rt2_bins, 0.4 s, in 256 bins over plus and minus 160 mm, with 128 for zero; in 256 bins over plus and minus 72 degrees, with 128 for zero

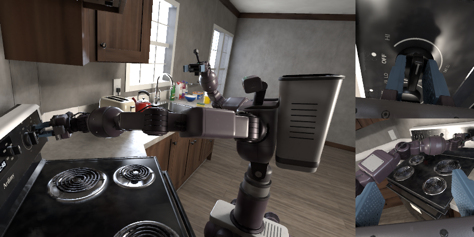R 524 -58 1405, 1 100 -7, 99 -2 -14, 94. L 857 642 1116, 70 69 -19, -13 -14 -98, 26. Camera 16 1095 1475, 42 -86 -30, -88 -47 11

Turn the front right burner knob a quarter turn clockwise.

0 128 128 128 128 128 128 0 97 97 137 128 128 128 184
